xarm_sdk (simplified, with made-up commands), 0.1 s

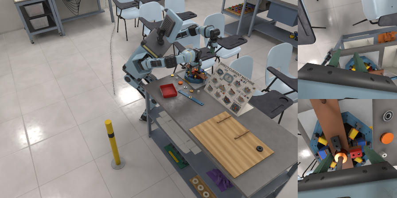R 541 -59 90, 0 -1 -100, -56 -83 1, 97. L 637 181 188, 1 -1 -100, 54 -84 1, 40. Base. Camera 956 -1867 1395, -34 66 -67, 91 42 -4
right.set_servo_cartesian([541.1, -59.4, 90.3, 179.7, -0.1, -33.9])
right.set_gripper_position(750)
left.set_servo_cartesian([637.3, 181.3, 187.6, 179.5, -0.1, 32.6])
left.set_gripper_position(309)
base.move(0.0, 0.0, 0.0)

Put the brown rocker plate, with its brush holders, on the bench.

right.set_servo_cartesian([541.2, -59.2, 90.4, 179.7, -0.1, -33.9])
right.set_gripper_position(569)
left.set_servo_cartesian([637.4, 181.2, 187.3, 179.5, -0.1, 32.6])
